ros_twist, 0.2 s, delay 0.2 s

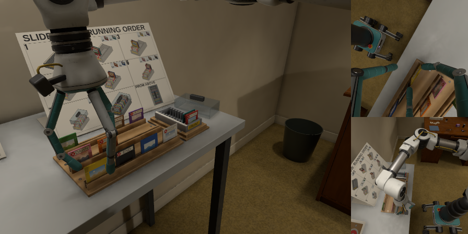R 509 82 71, -11 0 -99, 99 -5 -11, 64, tips 0 -38 199, 33 19 199, -33 19 199. Base. Camera 153 262 350, 60 -67 -45, -75 -67 0

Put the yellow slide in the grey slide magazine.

twist: {linear: {x: -0.001, y: -0.001, z: -0.021}, angular: {x: 0.00, y: 0.00, z: 0.00}}
gripper: {position: 0.064}
thumb: {thumb_x: 0.000, thumb_y: 0.000, thumb_z: 0.000}
index: {index_x: 0.000, index_y: 0.000, index_z: 0.000}
middle: {middle_x: 0.000, middle_y: 0.000, middle_z: 0.000}
cmd_vel: {linear: {x: 0.000, y: 0.000}, angular: {z: 0.00}}
